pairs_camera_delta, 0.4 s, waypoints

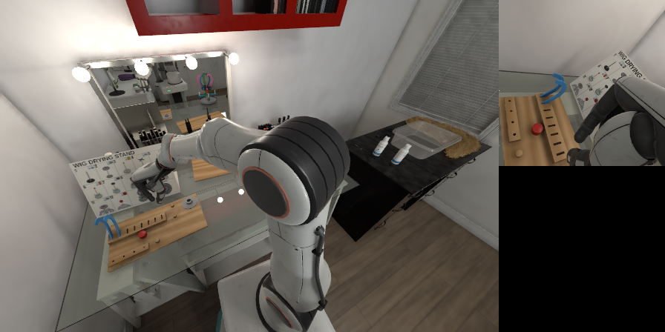R -376 130 665, -9 78 62, -96 -23 15, 1, tips 22 50 177, 22 83 178, 9 62 105, -14 57 94, -30 55 84. Base. Camera 802, 0 -72 -69

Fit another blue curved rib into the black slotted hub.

position x=-147 y=+27 z=+26 rotation rx=-0.1 ry=-16.1 rz=-13.2 grip=-1 thumb thumb_x=+0 thumb_y=+0 thumb_z=+0 index index_x=+0 index_y=+0 index_z=+0 middle middle_x=+0 middle_y=+0 middle_z=+0 ring ring_x=+0 ring_y=+0 ring_z=+0 little little_x=+0 little_y=+0 little_z=-1 | base forward=+0 left=+0 turn_left=+0.0
